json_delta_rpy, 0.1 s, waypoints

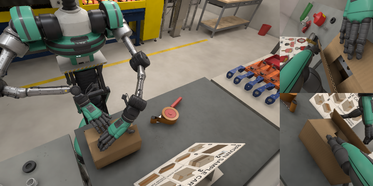R 374 -42 81, 10 2 -100, 91 40 10, 29, tips 55 104 74, 26 142 98, 4 154 101, -17 143 100, -39 122 86. L 547 -2 139, 19 -2 -98, 3 100 -1, 96, tips 14 36 106, 17 -131 106, 4 -130 108, -12 -131 104, -31 -124 84. Base. Camera 873 -113 796, -59 39 -70, 49 87 7

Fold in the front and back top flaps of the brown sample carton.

{"right": {"position": {"x": -4.7, "y": -3.7, "z": -10.8}, "rotation": {"roll": -1.5, "pitch": 3.9, "yaw": -0.7}, "grip": 0.15, "thumb": {"thumb_x": 0.0, "thumb_y": -0.1, "thumb_z": 0.3}, "index": {"index_x": -0.8, "index_y": -1.4, "index_z": 1.8}, "middle": {"middle_x": 0.9, "middle_y": -17.1, "middle_z": 15.1}, "ring": {"ring_x": -1.0, "ring_y": 0.6, "ring_z": -2.6}, "little": {"little_x": 0.2, "little_y": -0.6, "little_z": 0.7}}, "left": {"position": {"x": -26.5, "y": 0.1, "z": -37.3}, "rotation": {"roll": 0.5, "pitch": 0.5, "yaw": -0.6}, "thumb": {"thumb_x": 1.8, "thumb_y": -0.3, "thumb_z": 0.1}, "index": {"index_x": 6.0, "index_y": 2.0, "index_z": 2.0}, "middle": {"middle_x": 0.3, "middle_y": -0.1, "middle_z": -0.1}, "ring": {"ring_x": -0.2, "ring_y": -0.5, "ring_z": -0.1}, "little": {"little_x": -0.2, "little_y": -0.4, "little_z": -0.7}}, "base": {"forward": 0.1, "left": -0.4, "turn_left": 0.0}}
